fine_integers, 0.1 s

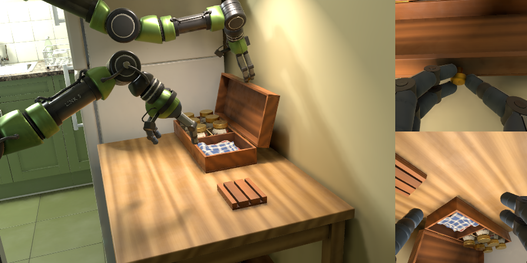R 467 -121 172, 26 34 -90, -79 62 0, 93, tips 0 -55 145, 12 54 146, -12 55 146. L 816 196 241, 27 -4 -96, 15 99 0, 8, tips 0 12 145, 12 -14 146, -12 -12 146. Base. Camera 263 -1073 522, 26 91 -33, 95 -29 -7
46679,-12091,17179,-11957,24576,2746,9284,0,-5535,14530,1151,5443,14637,-1151,5475,14634,81622,19643,24105,2086,28545,-307,807,0,1248,14469,1151,-1358,14591,-1152,-1180,14596,0,0,0

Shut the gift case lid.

46684,-12092,17178,-11958,24572,2738,9298,0,-5481,14532,1152,5472,14647,-1151,5468,14642,80677,19598,24395,2076,28438,-347,0,0,273,14083,1151,-578,14380,-1152,-409,14311,7,-6,-1
